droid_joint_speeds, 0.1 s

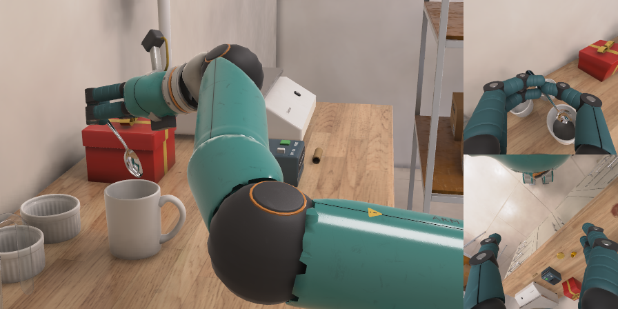R joints 165 41 -69 78 139 -115 0, 304 16 353, 0 0 -100, 0 100 0, 126, tips 0 -75 146, 12 74 147, -12 74 147. L joints 102 85 -57 92 -141 62 -42, 734 444 211, 88 34 -33, 26 -93 -27, 0, tips 0 9 130, 12 -2 129, -12 -6 131. Torso joints 381. Camera -119 778 459, 80 -51 -33, -54 -84 -1

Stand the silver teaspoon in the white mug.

[0.00, 0.00, 0.00, 0.00, 0.00, 0.00, 0.00, 0.00, 0.000, 0.000, 0.000, 0.000, 0.000, 0.000, 0.000, 0.000, 0.000, -0.02, 0.00, 0.00, 0.01, -0.02, -0.01, 0.02, 1.00, 0.000, 0.000, 0.000, 0.000, 0.000, 0.000, 0.000, 0.000, 0.000, 0.000]
